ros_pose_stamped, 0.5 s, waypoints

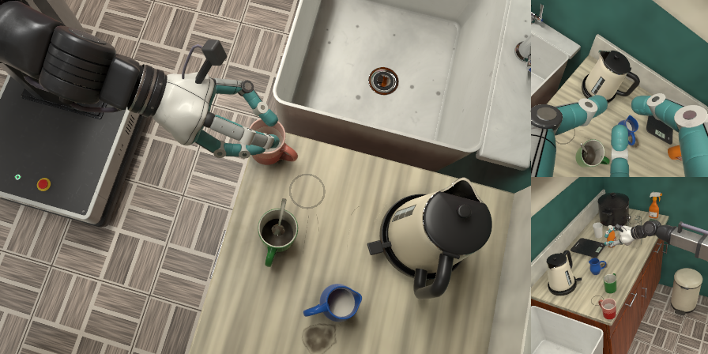R 166 852 439, -6 88 -47, 100 7 0, 28, tips 0 -23 147, 19 11 146, -19 11 146. Camera 378 922 1074, -24 -8 -97, -28 96 -1
pose: {position: {x: 0.1664, y: 0.8515, z: 0.4386}, orientation: {x: -0.583, y: -0.628, z: -0.352, w: 0.377}}
gripper: {position: 0.0284}
thumb: {thumb_x: 0.0000, thumb_y: -0.0225, thumb_z: 0.1467}
index: {index_x: 0.0190, index_y: 0.0113, index_z: 0.1461}
middle: {middle_x: -0.0189, middle_y: 0.0112, middle_z: 0.1461}

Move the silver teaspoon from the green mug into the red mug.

pose: {position: {x: 0.1664, y: 0.8517, z: 0.3181}, orientation: {x: -0.583, y: -0.629, z: -0.351, w: 0.377}}
gripper: {position: 0.0287}
thumb: {thumb_x: 0.0000, thumb_y: -0.0229, thumb_z: 0.1464}
index: {index_x: 0.0192, index_y: 0.0116, index_z: 0.1462}
middle: {middle_x: -0.0192, middle_y: 0.0115, middle_z: 0.1462}
